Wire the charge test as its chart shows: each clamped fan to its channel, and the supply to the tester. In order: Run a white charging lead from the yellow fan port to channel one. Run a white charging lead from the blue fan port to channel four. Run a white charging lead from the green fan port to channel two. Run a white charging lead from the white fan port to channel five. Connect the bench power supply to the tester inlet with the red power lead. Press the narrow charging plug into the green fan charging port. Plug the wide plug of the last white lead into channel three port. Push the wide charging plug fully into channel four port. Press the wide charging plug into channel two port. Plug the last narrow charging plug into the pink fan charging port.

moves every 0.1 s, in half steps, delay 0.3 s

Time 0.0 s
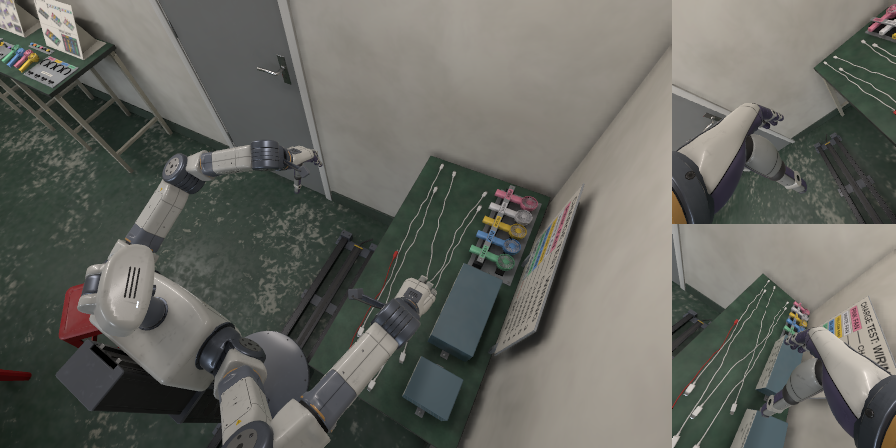C559 R524715317500600500553500585096t515488623i521606624m504606625r487607622l472604602e458651237 L458707417500600500447500415096t515512623i521394624m504394625r487393622l472396602e369690413

hold
R500496500 L500498500
R500488500e500490500 L500490500e500490500
R500478500e500476500 L500478500e500476500
R500466500e500464500 L500464500e500464500
R500458500e500458500 L500456500e500458500
R500446500e498454499 L500446500e501452498
R500444500e498454499 L500444500e501450498
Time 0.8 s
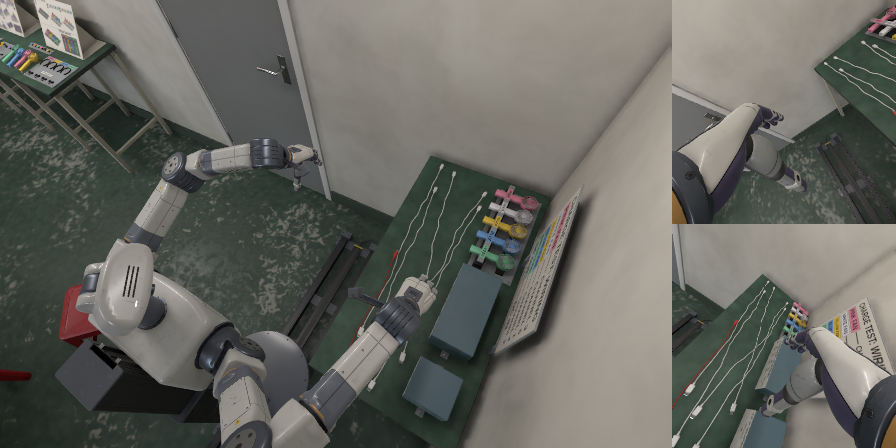C559 R524712317500600500553500585096t515488623i521606624m504606625r487607622l472604602e457649237 L458705417500600500447500415096t515512623i521394624m504394625r487393622l472396602e369687413

R500450500e498454499 L500450500e501452498
R500456500e500456500 L500456500e500456500
R500456500e500456500 L500456500e500456500
R500460500e500456500 L500458500e500458500
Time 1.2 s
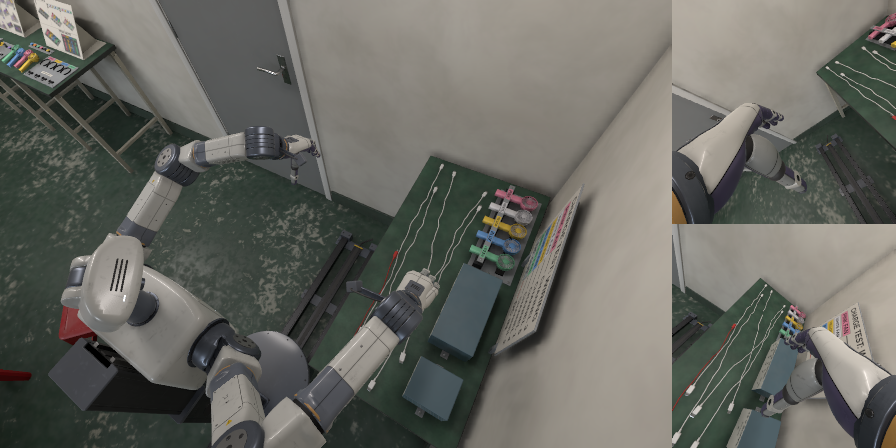C559 R524702317500600500553500585096t515488623i521606624m504606625r487607622l472604602e457640237 L458695417500600500447500415096t515512623i521394624m504394625r487393622l472396602e369678412

R500458500e500456500 L500458500e500456500
R500456500e500456500 L500456500e500456500
R500456500e500456500 L500456500e500456500
R500456500e500456500 L500456500e500456500
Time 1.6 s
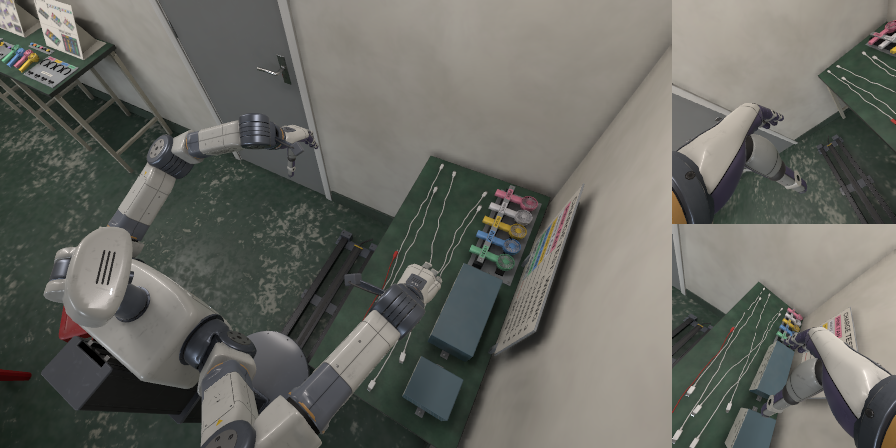C559 R524693317500600500553500585096t515488623i521606624m504606625r487607622l472604602e457631237 L458686417500600500447500415096t515512623i521394624m504394625r487393622l472396602e369669412

R500456500e500456500 L501456498e500456500
R500456500e500456500 L500456500e500456500
R500456500e500456500 L500456500e500456500
R500458500e500456500 L500458500e499458502
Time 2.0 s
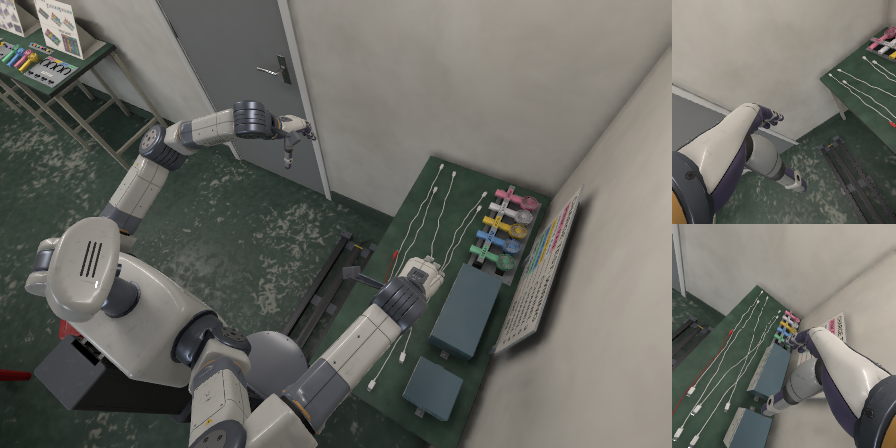C559 R524683317500600500553500585096t515488623i521606624m504606625r487607622l472604602e457620237 L458676417500600500447500415096t515512623i521394624m504394625r487393622l472396602e369658412

R500456500e500456500 L500456500e500456500
R500458500e500456500 L500458500e500456500
R500458500e500456500 L500458500e500456500
R500460500e500456500 L500460500e499458502
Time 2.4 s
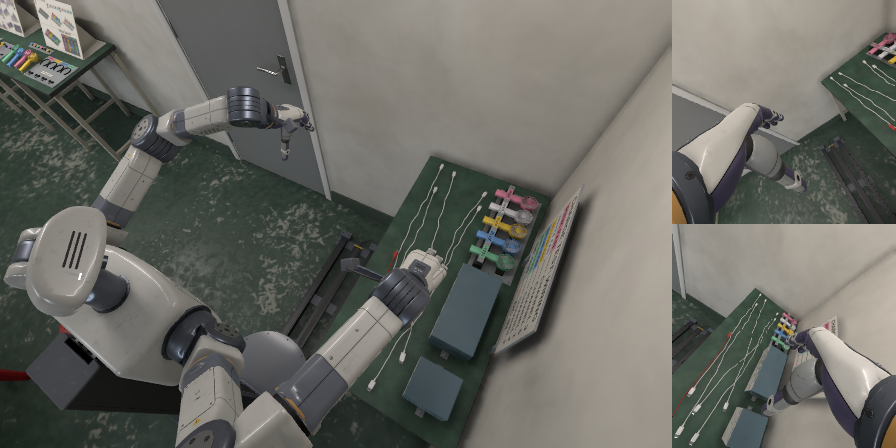C559 R524674317500600500553500585096t515488623i521606624m504606625r487607622l472604602e457611237 L458667417500600500447500415096t515512623i521394624m504394625r487393622l472396602e369649412

R500466500e503458499 L500466500e499462504
R500476500e503468499 L500476500e499472504
Le499486502
hold
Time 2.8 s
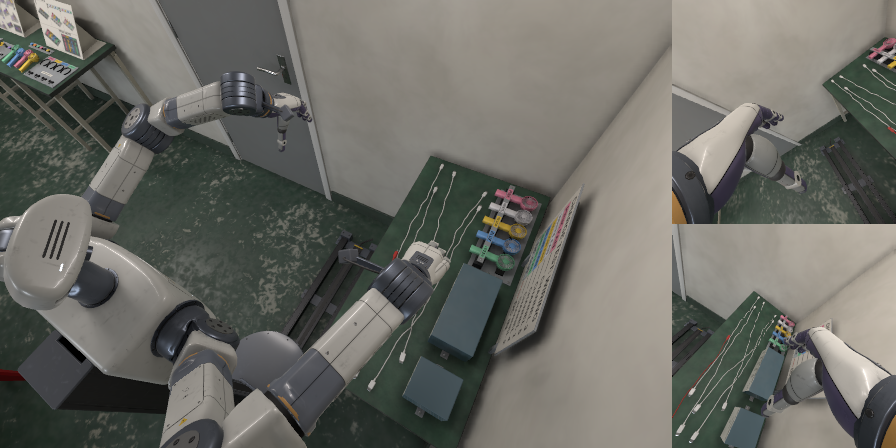C559 R524667317500600500553500585096t515488623i521606624m504606625r487607622l472604602e457604237 L458659417500600500447500415096t515512623i521394624m504394625r487393622l472396602e369642412

hold
hold
hold
hold
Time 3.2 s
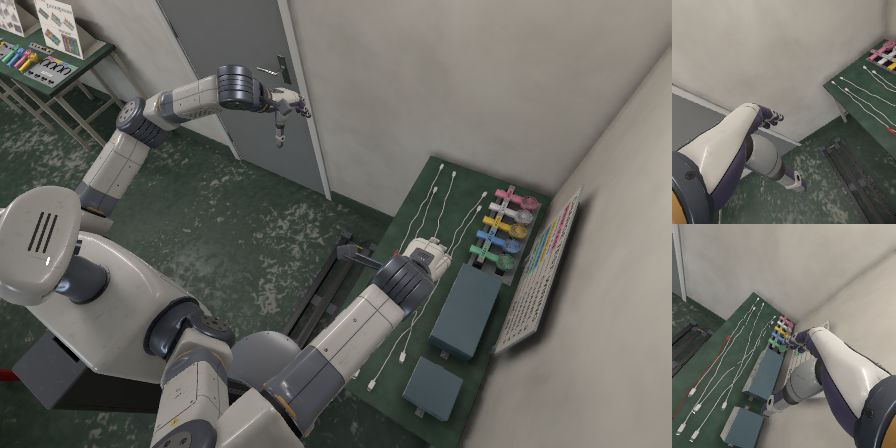C559 R524664317500600500553500585096t515488623i521606624m504606625r487607622l472604602e458600237 L458657417500600500447500415096t515512623i521394624m504394625r487393622l472396602e369639413

B501500498
B503500493
B505500486
B507500479
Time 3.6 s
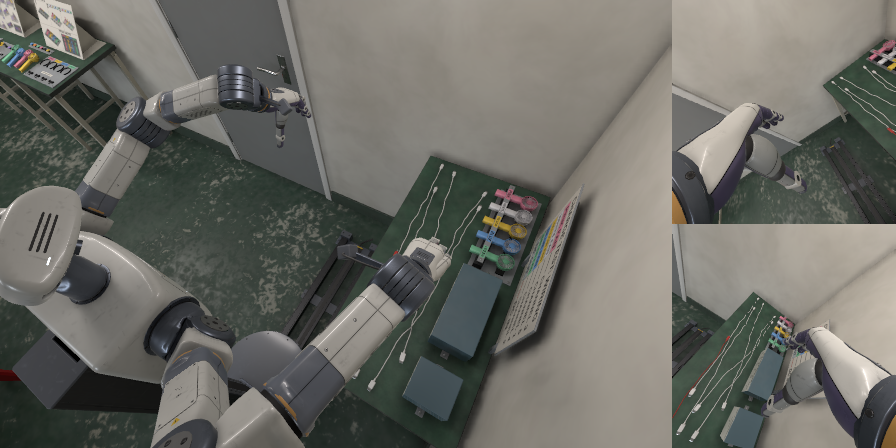C559 R524664317500600500553500585096t515488623i521606624m504606625r487607622l472604602e458600237 L458657417500600500447500415096t515512623i521394624m504394625r487393622l472396602e369639413

B510501473
B513501467
B516501462
B518502456
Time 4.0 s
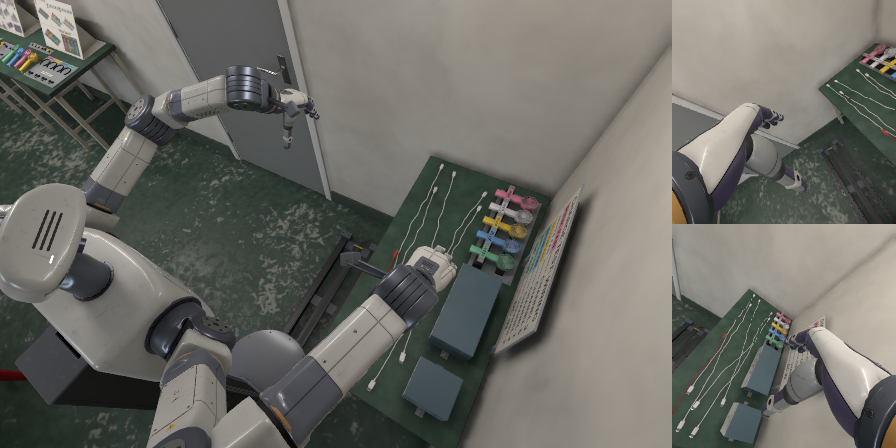C559 R526664311500600500557500582096t515488623i521606624m504606625r487607622l472604602e456600235 L465656414500600500443500418096t515512623i521394624m504394625r487393622l472396602e374639414

B521503450
B524504445
B527506441
B529508436
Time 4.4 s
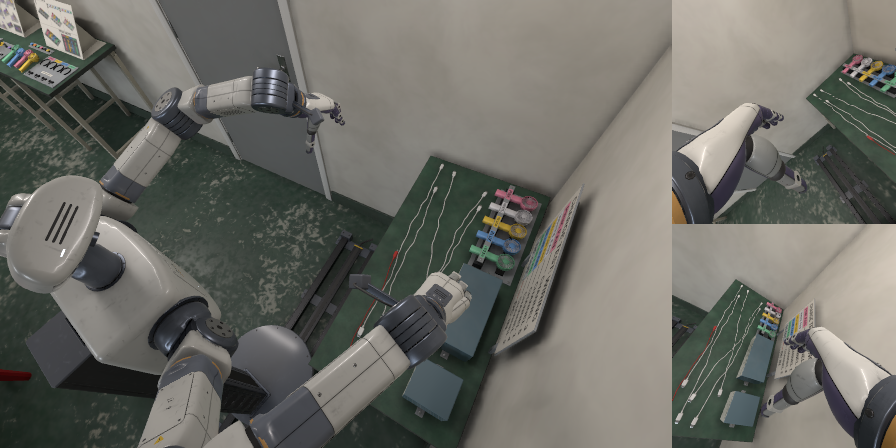C559 R530664296500600500568500573096t515488623i521606624m504606625r487607622l472604602e450600230 L484656406500600500432500427096t515512623i521394624m504394625r487393622l472396602e396639419

B532509431
B534512428
B535516425
B537518421
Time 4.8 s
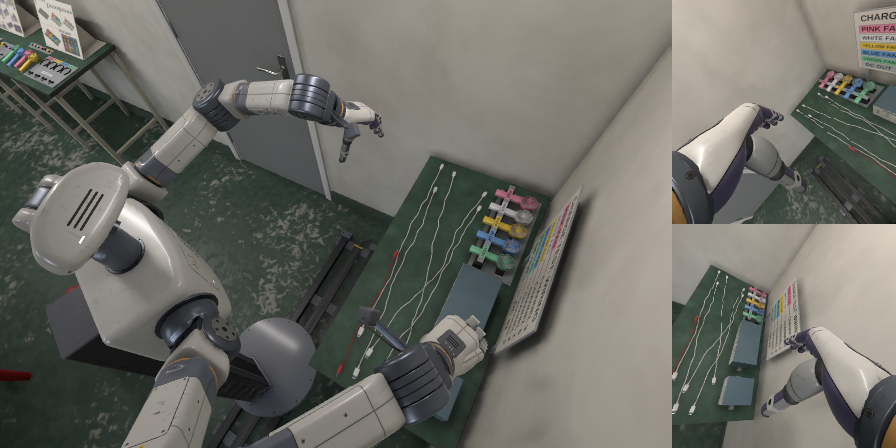C559 R532663277500600500581500559096t515488623i521606624m504606625r487607622l472604602e441600227 L507656394500600500419500441096t515512623i521394624m504394625r487393622l472396602e423639423

B538521418
B538525417
B538528415
B537530414
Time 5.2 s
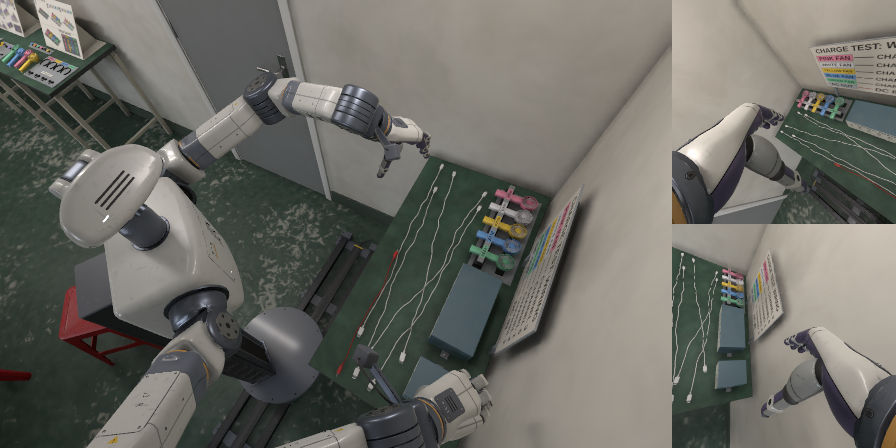C559 R527664257500600500592500539096t515488623i521606624m504606625r487607622l472604602e427600230 L530656377500600500408500461096t515512623i521394624m504394625r487393622l472396602e455639425

B536533413
B533536413
B530538414
B528539413
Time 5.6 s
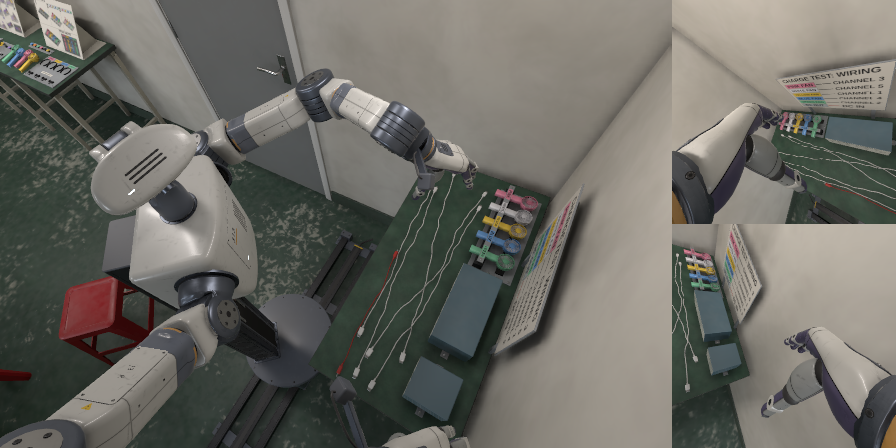C559 R516664243500600500598500517096t515488623i521606624m504606625r487607622l472604602e414600237 L546656359500600500402500482096t515512623i521394624m504394625r487393622l472396602e479639423

B525539416
B521539417
B517539419
B514538421
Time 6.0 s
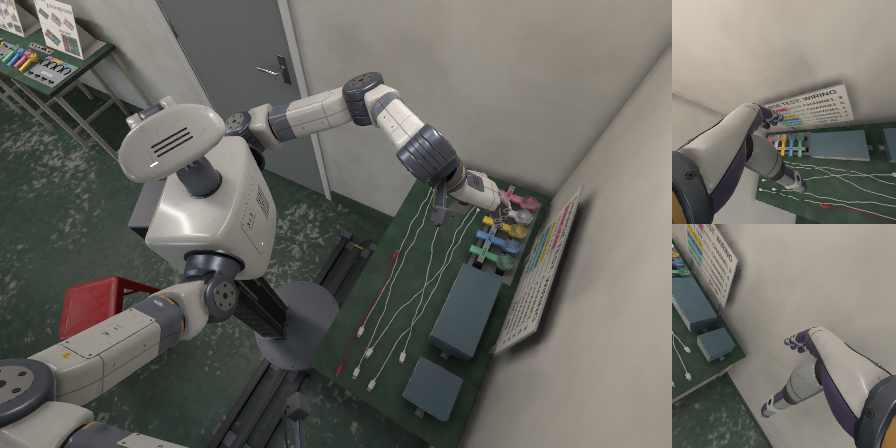C559 R496664233500600500600500492096t515488623i521606624m504606625r487607622l472604602e396600253 L554656338500600500400500508096t515512623i521394624m504394625r487393622l472396602e506639416

B512537425
B509535428
B506532432
B504529436
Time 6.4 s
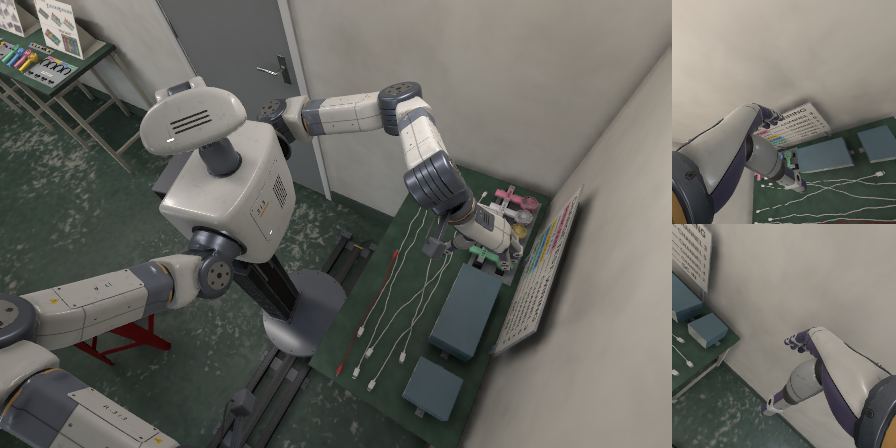C559 R471664231500600500595500468096t515488623i521606624m504606625r487607622l472604602e379600274 L552657319500600500405500531096t515512623i521394624m504394625r487393622l472396602e525639406

B502526441
B501524445
B500521449
B499518456
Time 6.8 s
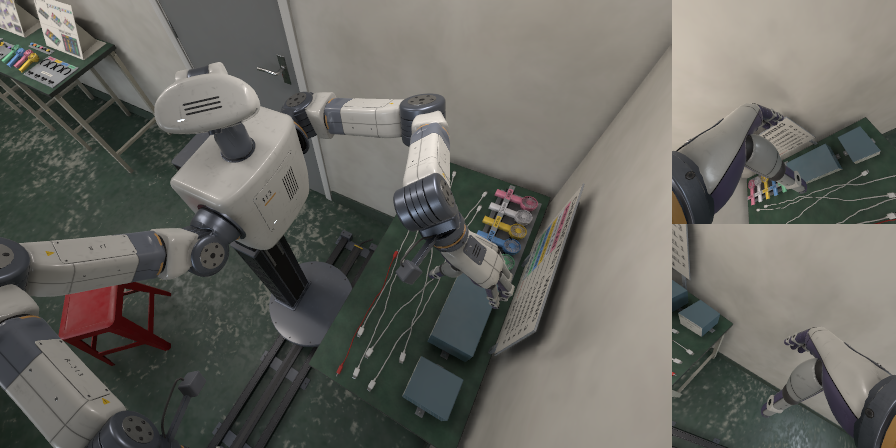C559 R447663235500600500587500450096t515488623i521606624m504606625r487607622l472604602e366600296 L544656305500600500413500550096t515512623i521394624m504394625r487393622l472396602e535639395

B499515462
B499512467
B499509474
B499507480
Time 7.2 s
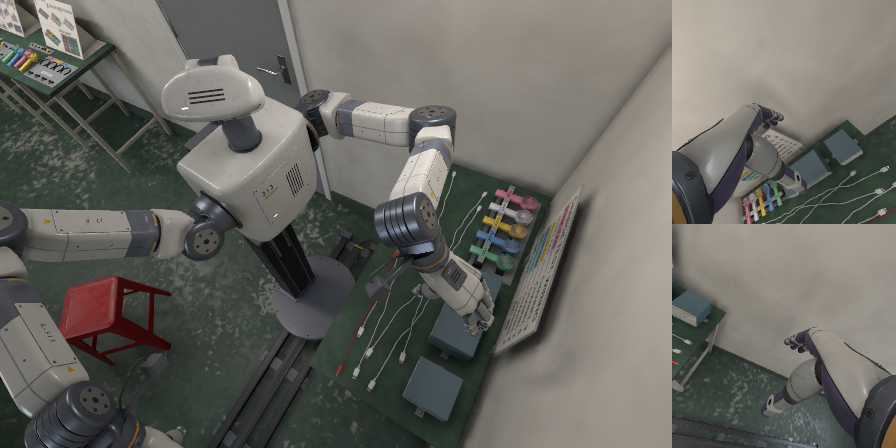C559 R428664240500600500579500438096t515488623i521606624m504606625r487607622l472604602e357600313 L534656296500600500421500562096t515512623i521394624m504394625r487393622l472396602e539639386

B499505487
B499503493
hold
hold
